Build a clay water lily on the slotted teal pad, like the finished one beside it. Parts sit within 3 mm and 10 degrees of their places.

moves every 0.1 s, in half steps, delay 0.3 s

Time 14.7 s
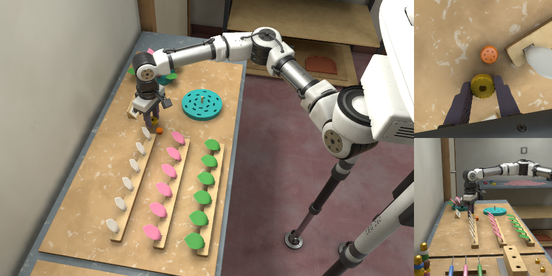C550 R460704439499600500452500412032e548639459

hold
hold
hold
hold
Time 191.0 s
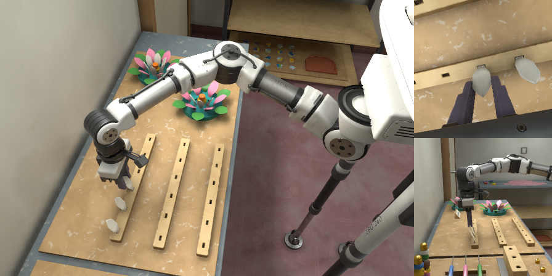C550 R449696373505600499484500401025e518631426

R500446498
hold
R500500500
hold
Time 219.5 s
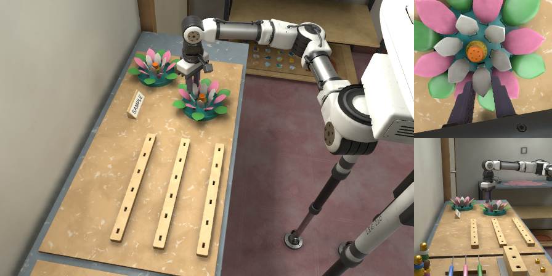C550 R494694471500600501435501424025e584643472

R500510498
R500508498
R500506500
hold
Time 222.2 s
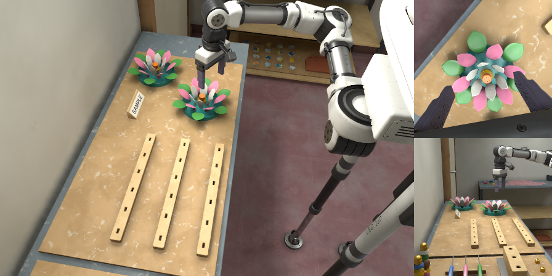C550 R510673457500600500435500424094e598628470

hold
hold
hold
hold
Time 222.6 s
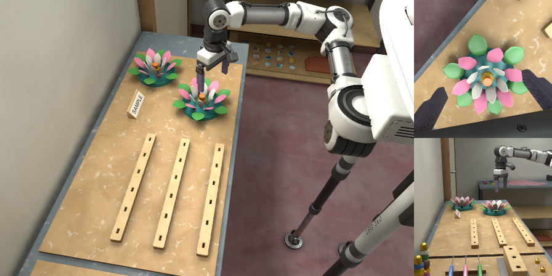C550 R511673456500600500435500424110e599628470

hold
hold
hold
hold
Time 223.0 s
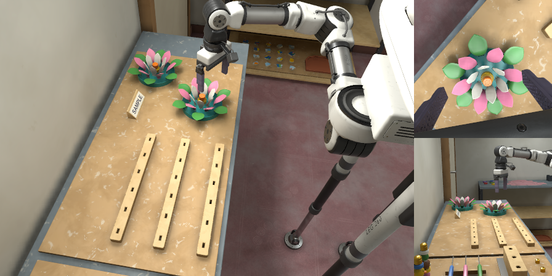C550 R511673456500600500435500424110e599628470

done
